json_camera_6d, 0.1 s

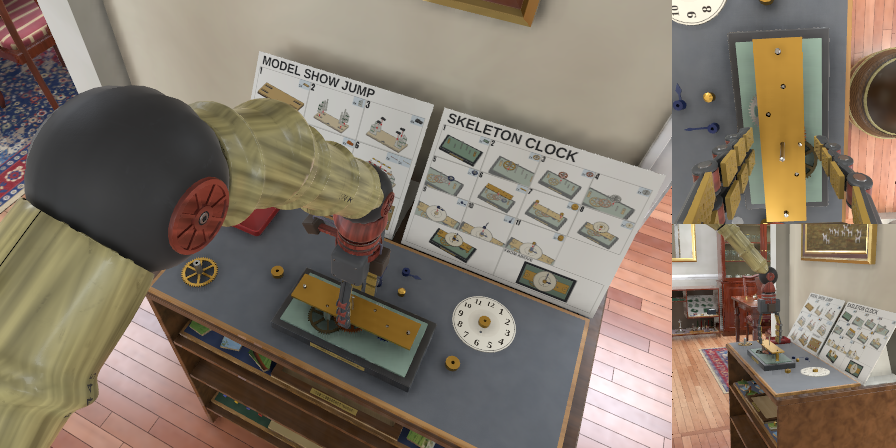R 33 135 902, -1 64 77, -46 68 -57, 68. Base. Camera 895, 1 -64 -77
{"arm": {"position": [0.033, 0.135, 0.902], "rotation": [0.889, 0.356, -0.287, -0.457, 0.685, -0.568], "gripper": 0.068}, "base": [0.000, 0.000, 0.000]}

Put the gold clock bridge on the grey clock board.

{"arm": {"position": [0.033, 0.142, 0.910], "rotation": [0.889, 0.356, -0.287, -0.457, 0.685, -0.568], "gripper": 0.068}, "base": [0.000, 0.000, 0.000]}
